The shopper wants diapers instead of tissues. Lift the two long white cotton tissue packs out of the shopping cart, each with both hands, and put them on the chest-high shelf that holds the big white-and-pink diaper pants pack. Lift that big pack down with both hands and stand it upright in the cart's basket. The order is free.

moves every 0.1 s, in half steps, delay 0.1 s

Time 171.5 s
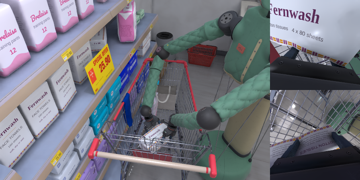C541 R528855529535593485578480560110e550733635 L546855505474595485575530559090e585707433

hold
hold
hold
hold
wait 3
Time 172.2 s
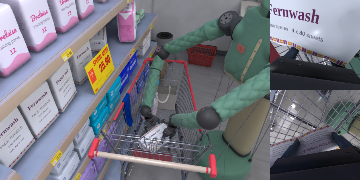C541 R528855529535593485578480560110e550733635 L546855505474595485575530559090e585707433

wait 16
R508492492 L496490509
R510484497 L497482513
R510472506498498501500 L497470519503502503500
R513454515499498502500 L498454532505502505500
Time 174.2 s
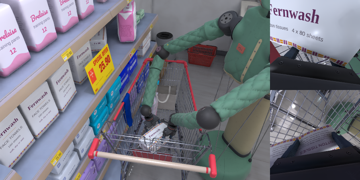C541 R528853531535593486578480560110e550732637 L546852506474595485575530559090e585706433

R515438523499498502500 L501438541506504507500
R515424531499500504500 L503424549507506509500
R516412537501498504500 L503414555507504509500
R518410541501498504500 L503410555507504509500
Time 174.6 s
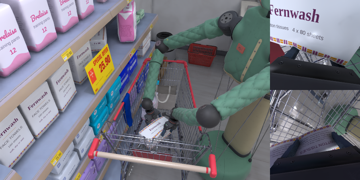C541 R529838539532594487578482560110e550723649 L547838515470595489575531559090e583699431

R516412541501498504500 L505410557507506509500
R515412539501498504500 L503412555507506509500
R515410539501498504500 L503412555508504508500
R517412539501498504500 L503412555508504508500
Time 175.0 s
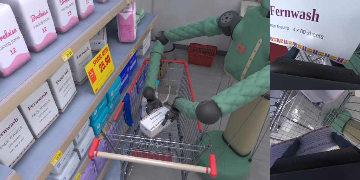C541 R531820550528595490579483559110e552712663 L549820525465593494575532558090e581692430

R518410541 L503410557507506509500
R516408541499500502500 L503408555507506509500
R514408542501502502500 L499404554506508507500
R511406540501504502500 L496402553505510505500
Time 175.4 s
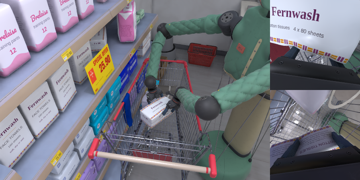C541 R533802560525596491580484558110e557701676 L550802536461592498575533557090e579684430

R509402539500506500500 L491400550505510503500
R506398538498506499500 L489398549502510501500
R504398538497508497500 L487396549502512499500
R504400538499508496500 L486396547502512499500
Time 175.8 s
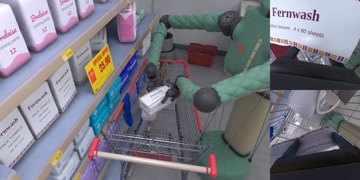C541 R532781570525596490583484553110e563689687 L548782545461592502579532552089e576672433

R505396540499510498500 L486394547502512499500
R507396540498510499500 L487394549502512499500
R504398538498508499500 L487396549502512499500
R501400539498510499500 L484398548502514501500
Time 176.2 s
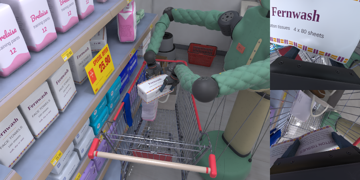C541 R532760581525596489587482546110e571677697 L545760554464593504583531546090e574658437

R497404540499512498500 L477400550505516503500
R491406544500514500500 L467404553505520503500
R486412545499518502500 L459412553505524505500
R478416550501522504500 L450416558508528506500
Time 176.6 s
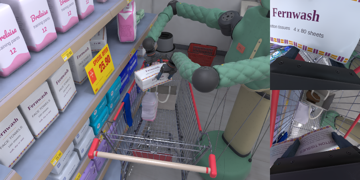C541 R528741592524596487592482535110e581667706 L539742564464593511589531535090e573648440

R473420551502524506500 L442418560508530508500
R469422552502524508500 L436420561509532510500
R466422551502524508500 L437422563510532507500
R464426549504524507500 L437424563512532507500
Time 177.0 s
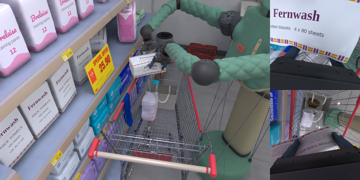C541 R521725605517598486598485516110e590659711 L525726576464590523593533517090e572643444

R464436543504522507500 L437434559511530509500
R457448539503520510500 L434446556511528511500
R453464532503514510500 L437462551511522511500
R447478527503510512500 L436476545510518512500
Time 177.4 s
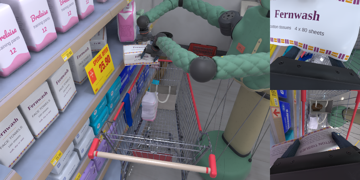C541 R511715616510599488599490501110e593656713 L510716586464586535592538502089e571644449

R444488522504508513500 L435486541510516514500
R442494522504506515500 L433492542511514516500
R441496520504506515500 L437494540510514514500
R441496520504506515500 L437494540510514514500
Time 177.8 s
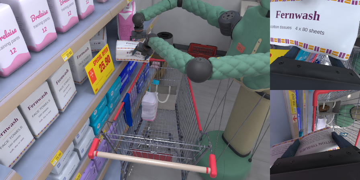C541 R497714623500600491600499494110e592657712 L495715593460581543589546496089e569649455

R443498520504506513500 L436494539510514514500
R445498517504506513500 L440494539510514514500
R447496517505504511500 L444494536510512512500
R456496512504504507500 L455496533508512508500
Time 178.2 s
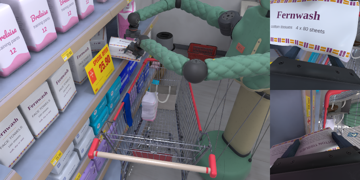C541 R484715629492600495599507488110e588659711 L480716599457575550584553491089e568656462

R467498507 L468494528
R480500501500500500500 L483496521504506499500
R491500496501498496500 L494496516503504495500
R496500493500498492500 L502498514502504491500
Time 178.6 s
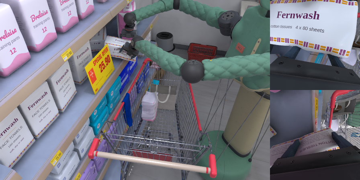C541 R479716631494600496599506486110e585661709 L474717602460575552585552489089e567660467

R498502492497498490500 L504498513502504491500
R498502492497498490500 L504498513502502491500
R498502492498498492500 L504500513501502489500
R498502492498496492500 L504500513501502489500
